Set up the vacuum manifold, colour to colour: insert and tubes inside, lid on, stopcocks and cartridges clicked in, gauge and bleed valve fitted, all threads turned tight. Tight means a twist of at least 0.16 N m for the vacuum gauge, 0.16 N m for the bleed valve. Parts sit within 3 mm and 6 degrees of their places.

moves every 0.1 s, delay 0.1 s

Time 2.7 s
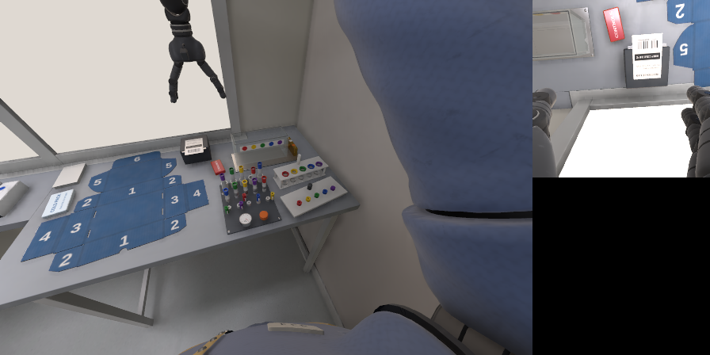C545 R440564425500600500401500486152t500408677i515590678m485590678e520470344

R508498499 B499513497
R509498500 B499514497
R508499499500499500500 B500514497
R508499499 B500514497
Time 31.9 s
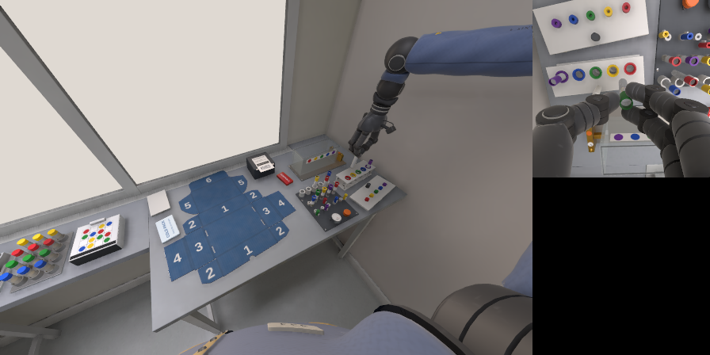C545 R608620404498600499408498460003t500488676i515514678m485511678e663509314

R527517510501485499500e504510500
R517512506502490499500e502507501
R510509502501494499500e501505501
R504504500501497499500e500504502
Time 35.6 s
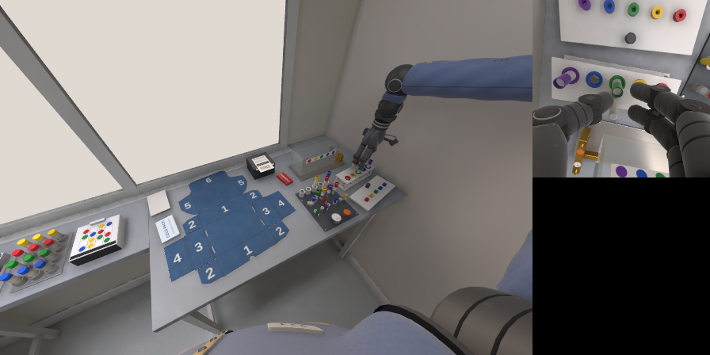C545 R615636407498600497423497436018t500479677i515520678m485520678e665519317

R451491484501476500500e487489512
R450494483500475500500e485492515
R450495482500474500500e483490516
R450496482501474500500e482491516
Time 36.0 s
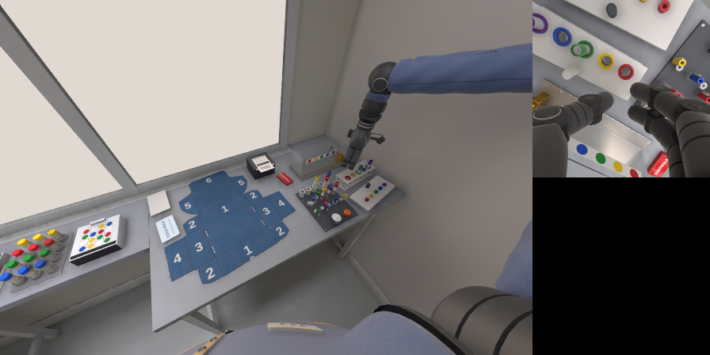C545 R596633401499600498449498414018t500479677i515520678m485520678e660514322

R449496483501475501500e482491516
R451498483500476501500e480492517
R454499483500477501500e480493517
R461499486501481501500
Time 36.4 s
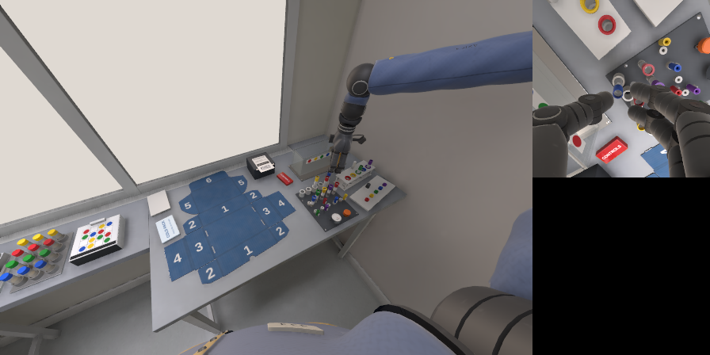C545 R575633395500600499484499401018t500479677i515520678m485520678e652509329

R469500489501485501500
R479502492500489500500
R487503495500493500500
R494502497
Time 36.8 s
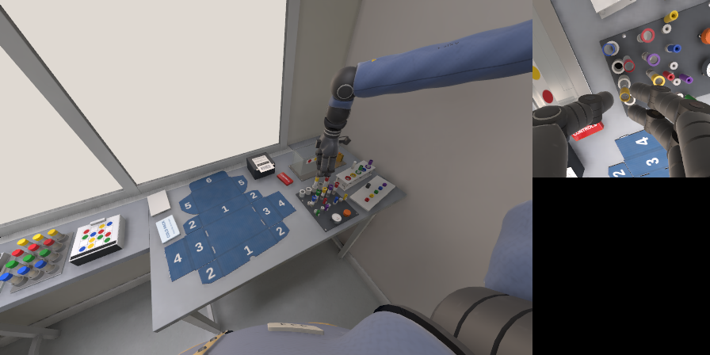C545 R562634391500600500508500400018t500479677i515520678m485520678e645507335

hold
hold
R499503499
R499508499
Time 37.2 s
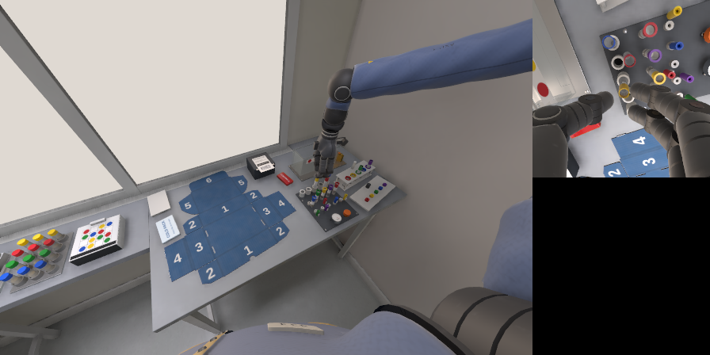C545 R561635390500600500510500400018t500479677i515520678m485520678e644507335

R499514499e504517504
R499516499e508525504
R500514498
R500509499
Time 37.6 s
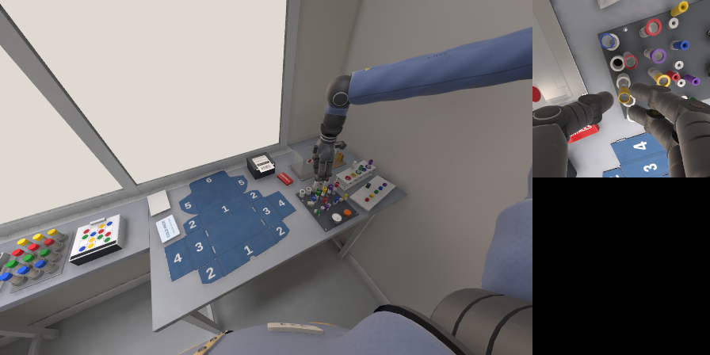C545 R561640390500600500510500400018t500479677i515520678m485520678e645512337

R499503499
hold
hold
hold
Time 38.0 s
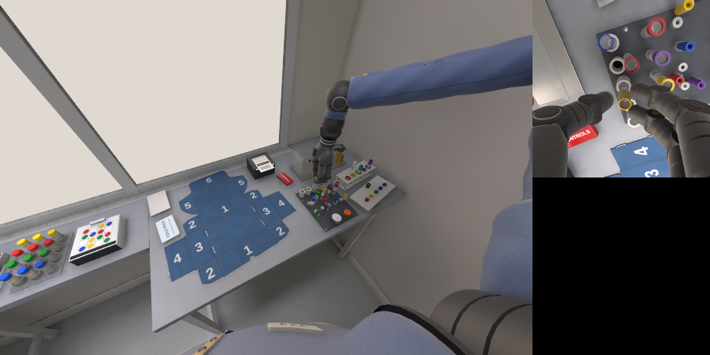C545 R561643390500600500510500400018t500479677i515520678m485520678e645515338

R499499499t500505500i500496500m500496500
Rt500506500i500495500m500495500
Rt500506500i500495500m500495500
Rt500506500i500495500m500495500
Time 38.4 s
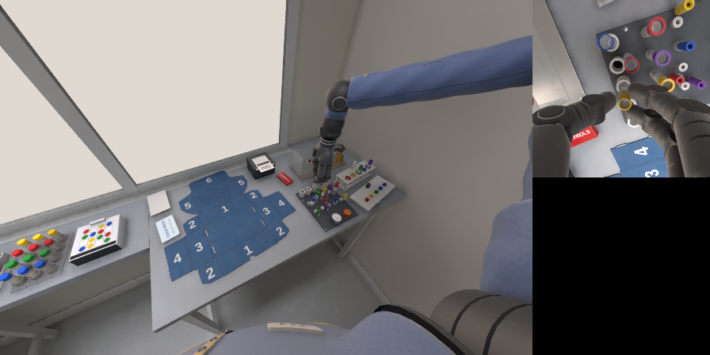C545 R561643390500600500510500400010t500484677i515516678m485516678e645515338

Rt500506500i500495500m500495500
Rt500503500i500495500m500495500
Rt500500499i500494500m500500499
Rt500503499i500498499m500498499
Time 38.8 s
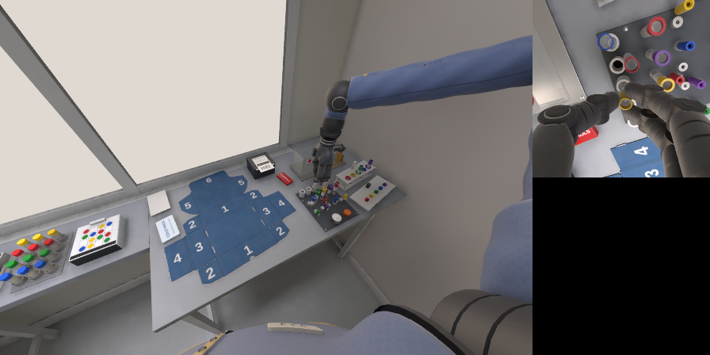C545 R561643390500600500510500400003t500487678i515512679m485513679e646515338

R499497499t500505498m500498499
R499492499
R499485499i500498499m500497499
R499477498
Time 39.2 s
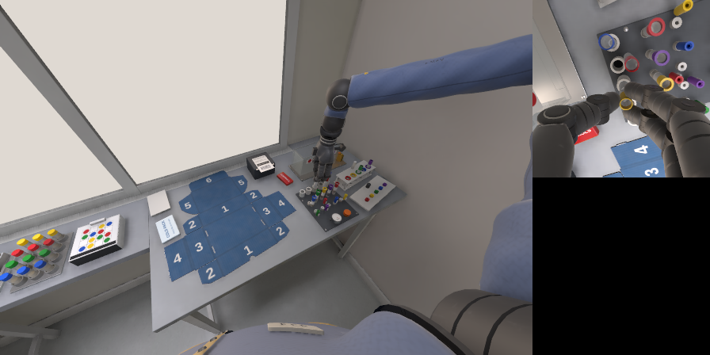C545 R561641390500600500510500400003t500488677i515513679m485513678e646514337

R500470498
R503460500e506484488
R508454501499499500500e507481485
R520455505500497500500e513485480
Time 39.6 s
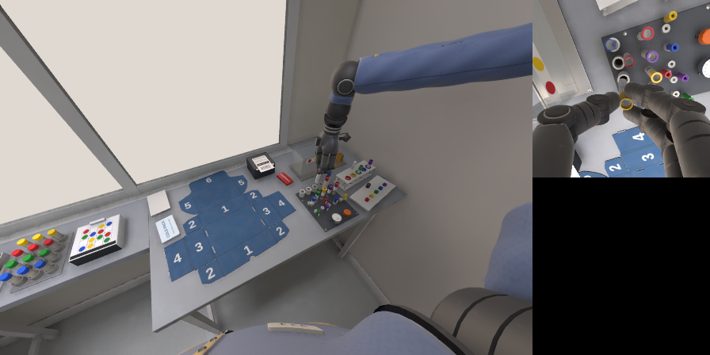C545 R562627391500600500510500400003t500488677i515513679m485513678e647509334

R533462509500496500500e518491477
R544476512500496500500e521501478
R549489513499495499500e521507481
R552503514500495499500e520511483
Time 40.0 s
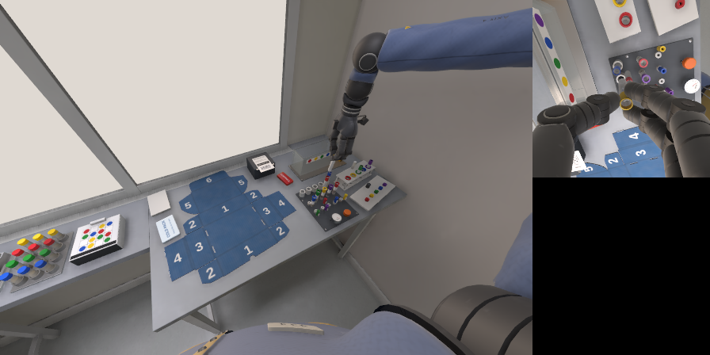C545 R577614395499600500516500401003t500488677i515513679m485513678e655505324

R550510514500495499500e518513485
R548515513500495499500e516515488
R544518512501495499500e513515491
R537519510501496499500e511515494
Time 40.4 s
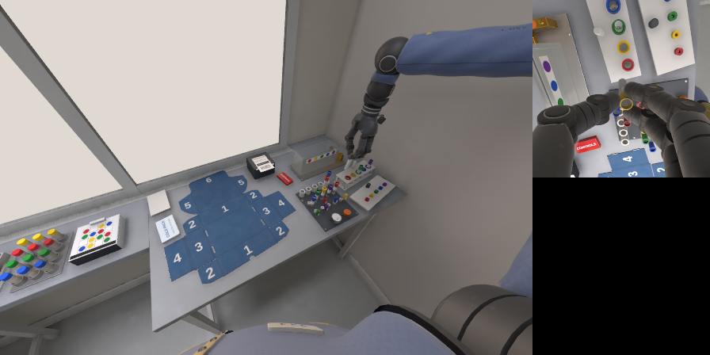C545 R598619400499600499523499403003t500488677i515513679m485513678e662509317

R528518507501497499500e508513496
R518515504501498499500e504512500
R509510502e502508501
R503504500
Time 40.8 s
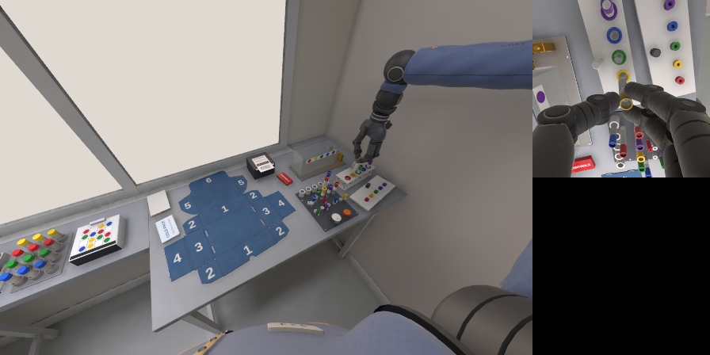C545 R609627403499600499527500404003t500488677i515513679m485513678e665514315

hold
hold
hold
R499500500498500500500
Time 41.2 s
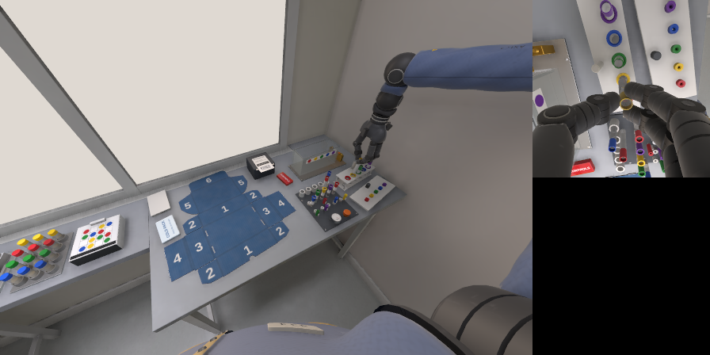C545 R610628403499600500527500404003t500488677i515513679m485513678e666515314

R499503501497500500500
R498505501496499500500
R499507500497500499500
R499512499
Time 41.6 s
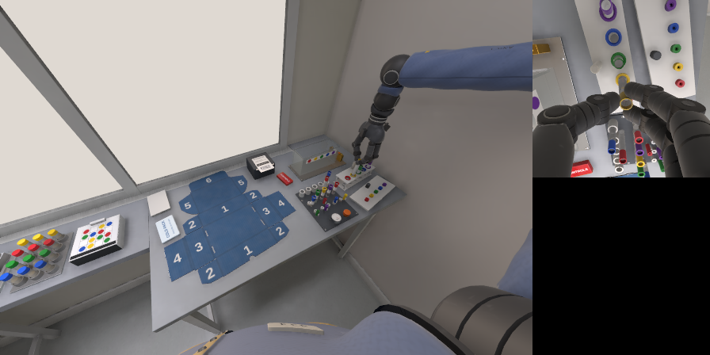C545 R610630404499600495528496404003t500488677i515513679m485513678e664515317

R499519498500500500500
R499523498
R499523499
R499518499
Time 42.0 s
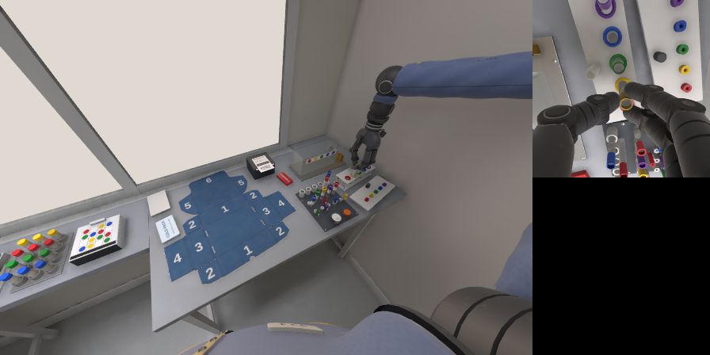C545 R610639404500600494527495404003t500488677i515513679m485513678e663518320

R499511499e498504504
R499504499
hold
hold
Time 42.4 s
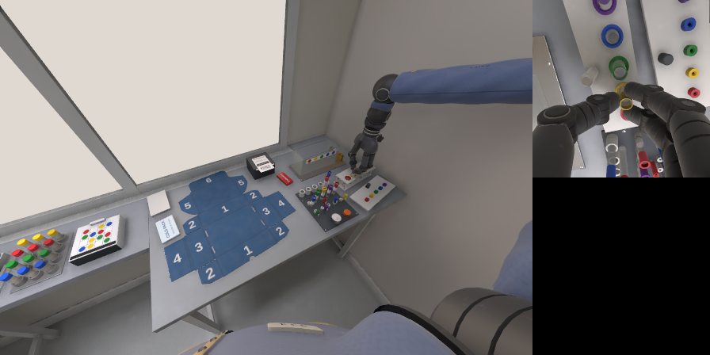C545 R610644404500600495527495404003t500488677i515513679m485513678e663520321

hold
Rt500502499i500498499m500498499
Rt500500501i500499500m500499500
Rt500498500i500502500m500502500
Rt500497500i500503500m500503500
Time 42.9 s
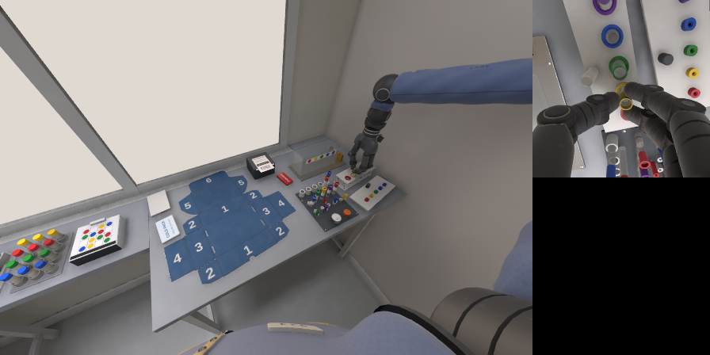C545 R610644404500600495527495404003t500487677i515513679m485513678e663520321

Rt500496499i500505500m500505500
Rt500492500i500508500m500508500
Rt500494500m500507500
Ri500505499m500506499
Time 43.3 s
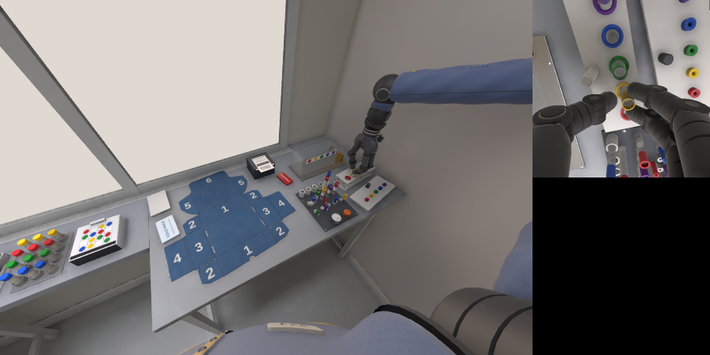C545 R610644404500600495527495404013t500482677i515518679m485518678e663520321

Ri500500499m500500499
Rm500497500
R499495499i500498500
R499489499
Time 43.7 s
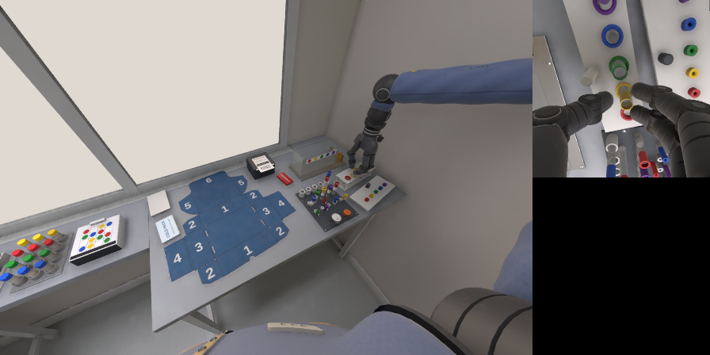C545 R610644404500600495527495404020t500479677i515521678m485522678e663520321

R497484498
R494482496500499500500
R485484492500498500500
R472487488501497500500
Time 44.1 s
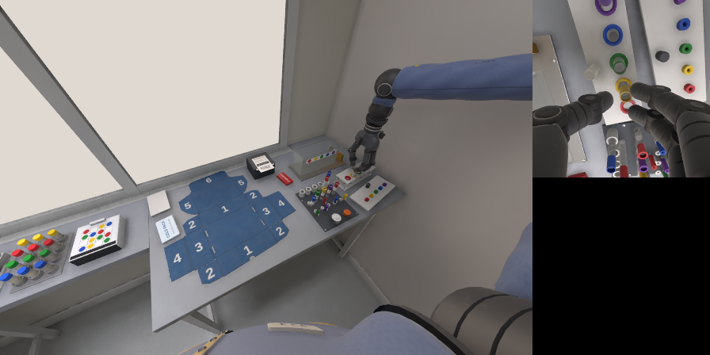C545 R609639404499600495528495404019t500479677i515520678m485520678e663518320

R461489484501495500500e492494507
R454490482501494500500e489491509
R451492480502493500500e487491511
R452494480502494500500
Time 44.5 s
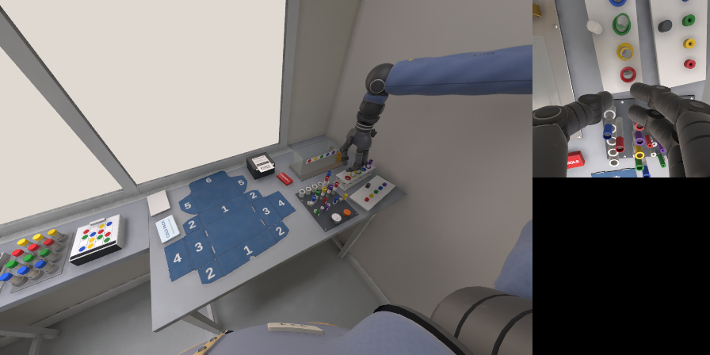C545 R594634398500600497534497406019t500479677i515520678m485520678e660514322

R458496482501495501500
R465499485501495501500
R474501489
R483503493500498501500
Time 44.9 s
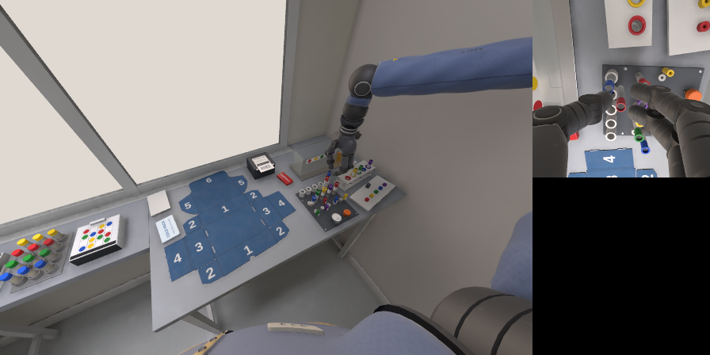C545 R577633392501600499542499409019t500479677i515520678m485520678e655512327

R490503495
hold
hold
hold
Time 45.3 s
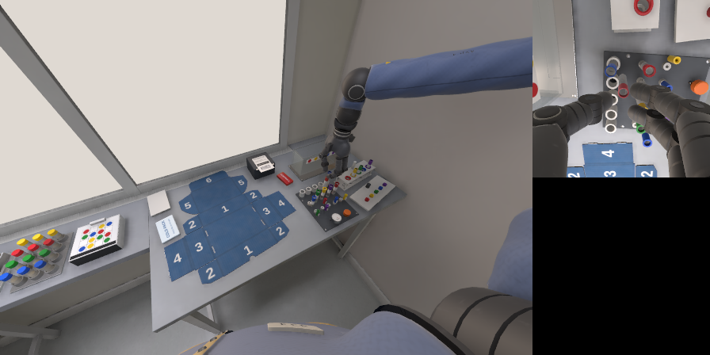C545 R572634390500600499543499410019t500479677i515520678m485520678e653512329

R499503499e499500501
R499508499501499499500
R499513500
R499516499501500500500
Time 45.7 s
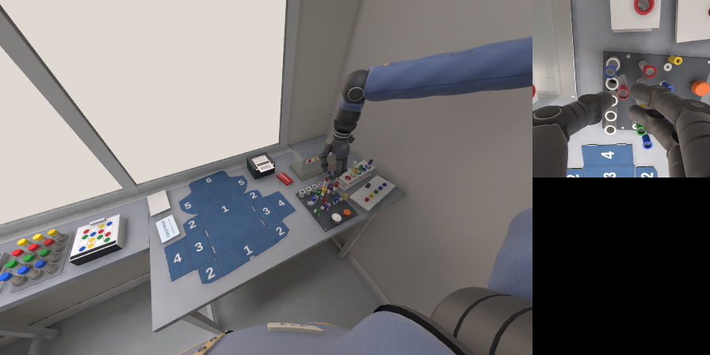C545 R572636390500600500544500410019t500479677i515520678m485520678e653512330

R499514499
R499509498
R499503499
hold
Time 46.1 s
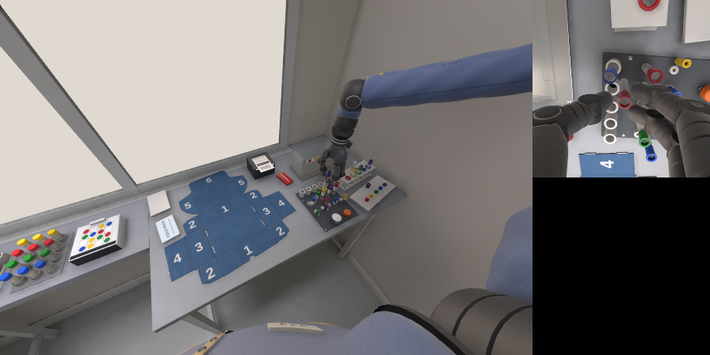C545 R572642390500600500544500410019t500479677i515520678m485520678e652515331

hold
Rt500506499i500496500m500496500
Rm500495500
Rt500506500i500495500m500495500
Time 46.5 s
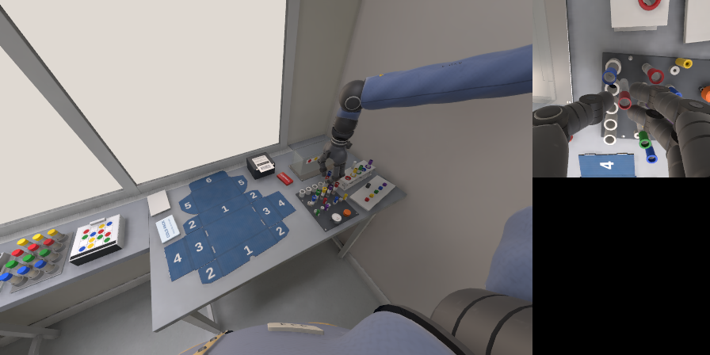C545 R572643390500600500544500410014t500482677i515518678m485518678e653515331

Rt500505500i500495500m500495500
Rt500505500i500495500m500495500
Rt500503500i500495500m500495500
Rt500500499i500495500m500500499
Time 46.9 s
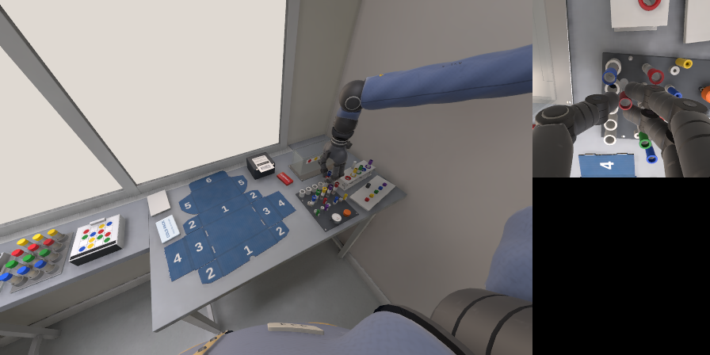C545 R572643390500600500544500410004t500487677i515513678m485513679e653515331

Rt500500499i500494499
Rt500504499i500498499m500497499
Rt500505499i500500499
R499498499
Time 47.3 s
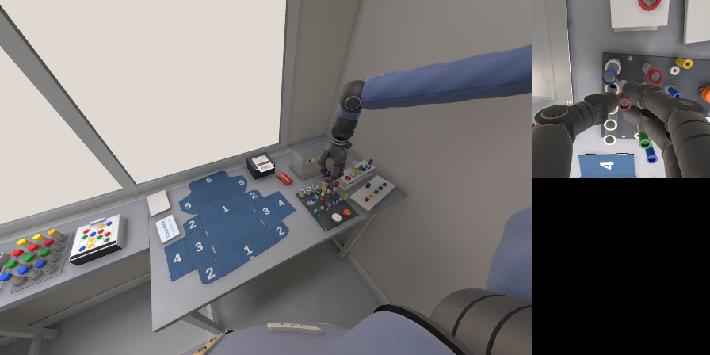C545 R572643390500600500544500410003t500486677i515511678m485513678e653515331

R499492499
R499484499
R499476498
R500469498e502488492
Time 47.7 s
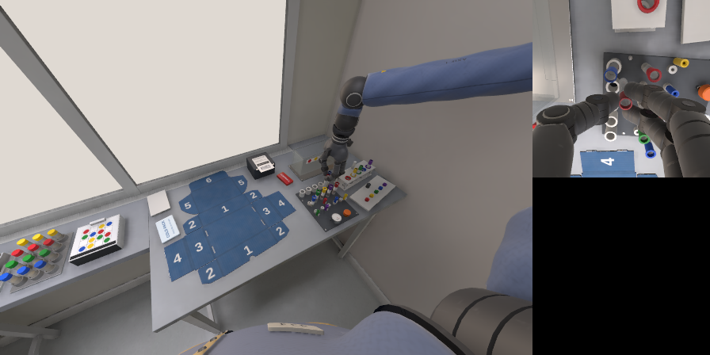C545 R572639390500600500544500410003t500487677i515512678m485513679e653514330

R504461500e503484489
R511455503e507484485
R525461507e513491481
R539475510e517500480
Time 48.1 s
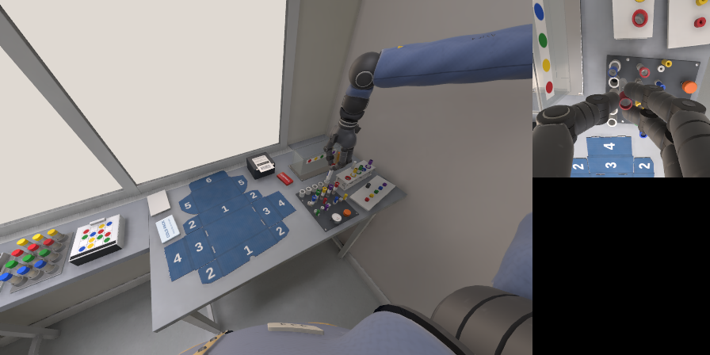C545 R576623391500600501544501410003t500487677i515512678m485513679e655508325

R547493512e519509482
R546506514e517513486
R539516511e513515491
R528517507e509514495
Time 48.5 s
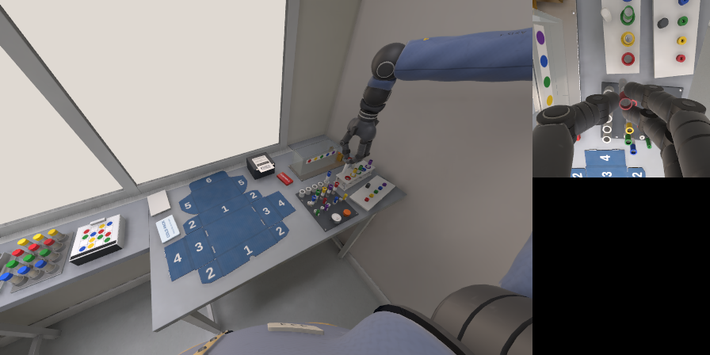C545 R594622397499600500544500410003t500487677i515512678m485513679e662510317

R516514504e505510498
R508510501
R503505500
R500500499
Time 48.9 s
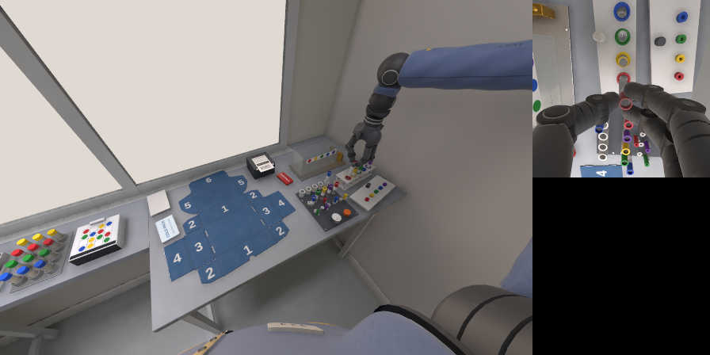C545 R601628398500600500544500410003t500487677i515512678m485513679e665513315

hold
hold
R499500500499500500500
R498503500497500500500
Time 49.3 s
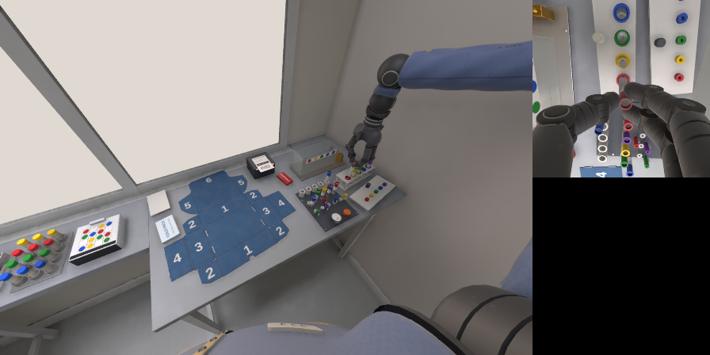C545 R601628398500600500544500410003t500487677i515512678m485513679e665514315

R498506500497500500500
R499508500
R499514499499500501500
R499519498i500497499
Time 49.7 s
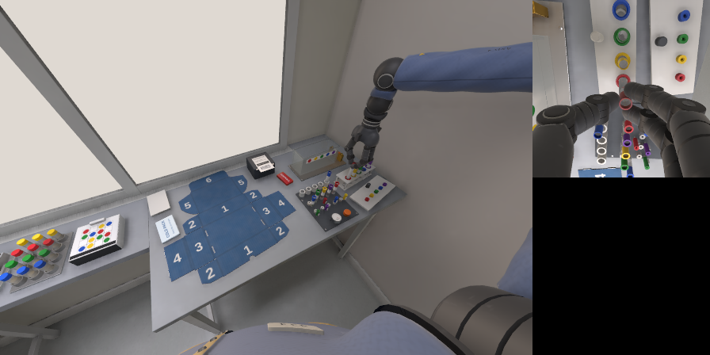C545 R601631399500600497544497410003t500487677i515512678m485513679e663514318

R499522498
R499521499e499510506
R499516499e498506505
R499510498
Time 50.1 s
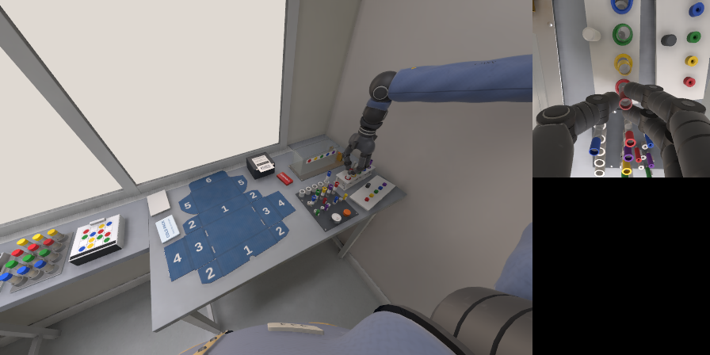C545 R601641399499600496544497410003t500487677i515512678m485513679e663518320

R499504498
hold
hold
Rt500502499i500498499
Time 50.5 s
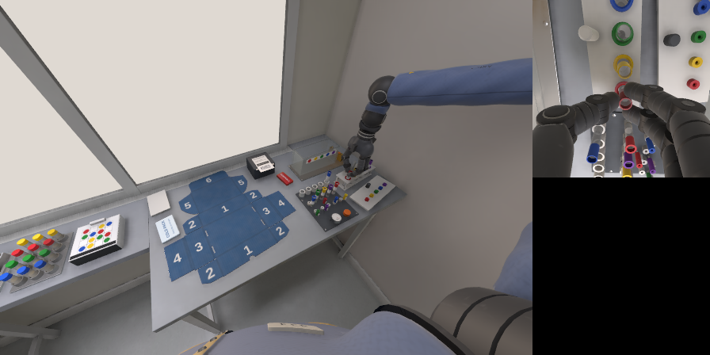C545 R601643399499600496544497410003t500487677i515512678m485513679e663519320

Rt500501500i500499500m500499500
Rt500499500i500501500m500501500
Rt500498500i500502500m500502500
Rt500497500i500504500m500504500
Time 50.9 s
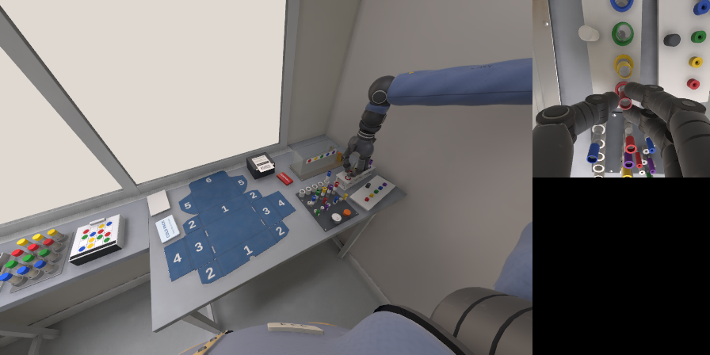C545 R601643399499600496544497410005t500486677i515513678m485513679e663519320

Rt500496500i500505500m500505500
Rt500494500i500508500m500507500
Rm500506499
Rm500503499
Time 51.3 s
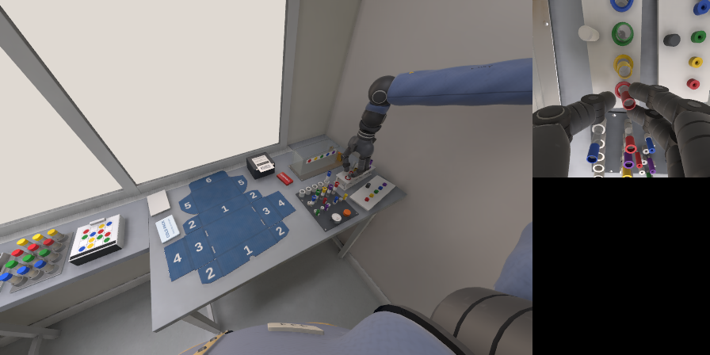C545 R601643399499600496544497410016t500481677i515519678m485519679e663519320

Ri500499500m500500499
R499498499m500499500
R499493499t500500499m500499500
R498487499
R496483499m500499500
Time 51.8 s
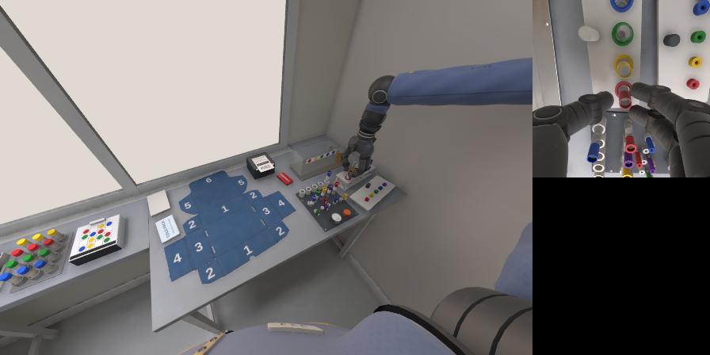C545 R601642399499600496544497410019t500479677i515520678m485520678e663519320

R492482498
R481484497501500499500
R470486497
R461489497502500499500e484490515
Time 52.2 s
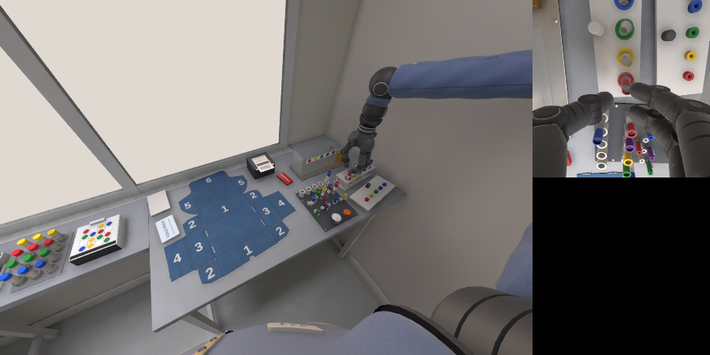C545 R598636399499600497544498410018t500479676i515520678m485520678e662516320

R459492496e483491516
R463495496501500500500e485494515
R470498497501500501500e488498512
R481501498
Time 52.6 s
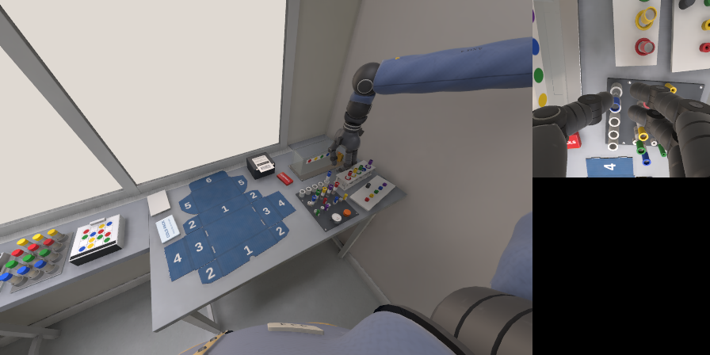C545 R582633398501600499544499410018t500479676i515520678m485520678e655512327

R489503498
R495502498
hold
hold
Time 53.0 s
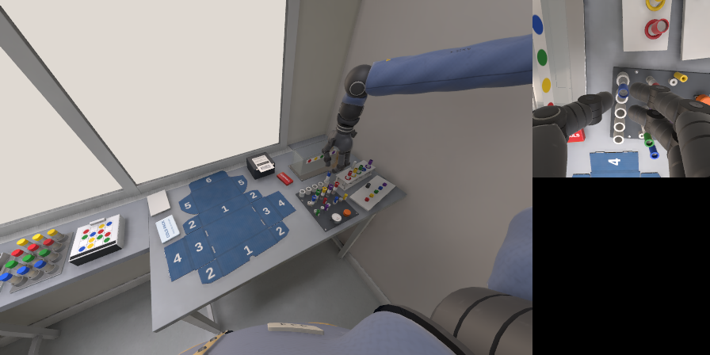C545 R577634398500600500544500410018t500479676i515520678m485520678e652512330

hold
R499503499
R499508499501500499500
R499514499
R499517499
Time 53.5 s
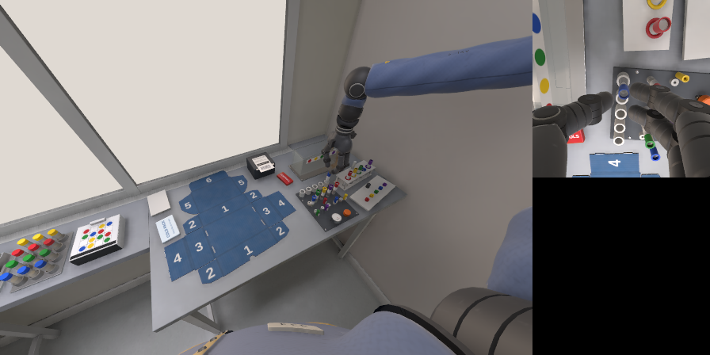C545 R577636398500600500544500410018t500479676i515520678m485520678e652513330

R499515499
R499509499
hold
hold
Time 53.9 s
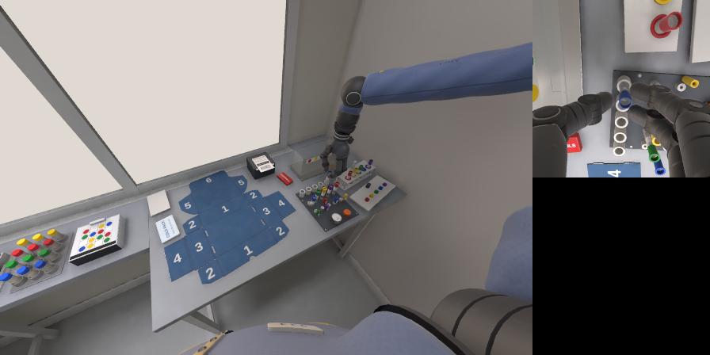C545 R577643398500600500544500410018t500479676i515520678m485520678e652516332

hold
Rt500504500i500494500m500496500
hold
Rt500504500i500494499m500496500
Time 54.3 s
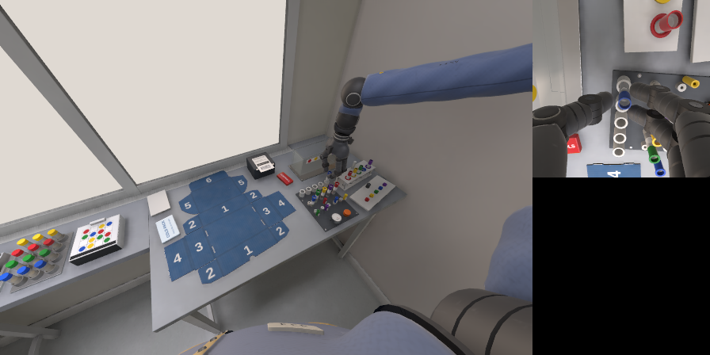C545 R577643398500600500544500410016t500480676i515518678m485519678e652516332

Rt500504500i500494499m500495500
Rt500504500i500495500
Rt500504500i500496500m500495500
Rt500499500i500495500m500501500
